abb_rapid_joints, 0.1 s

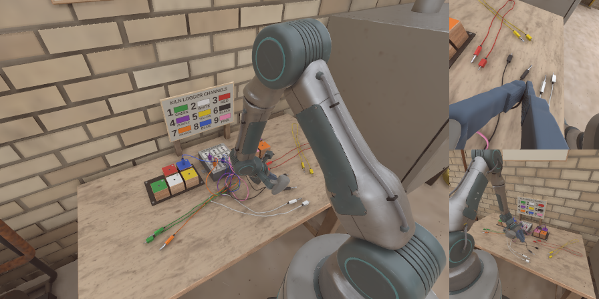R joints -2 40 127 -70 44 -19, 437 -148 99, -5 -65 -76, -100 6 1, 1. Torso joints 283. Base. Camera 45 324 760, 66 -40 -64, -54 -84 -3
MoveAbsJ [-1.9,40.0,126.8,-70.1,43.9,-19.3], vmax, fine, tool0;
g_MoveTo 0.5;
Set_torso [282.6];
Set_base [0.0,0.0,0.0];

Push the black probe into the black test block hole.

MoveAbsJ [-6.4,43.7,125.2,-68.9,45.9,-15.5], vmax, fine, tool0;
g_MoveTo 0.0;
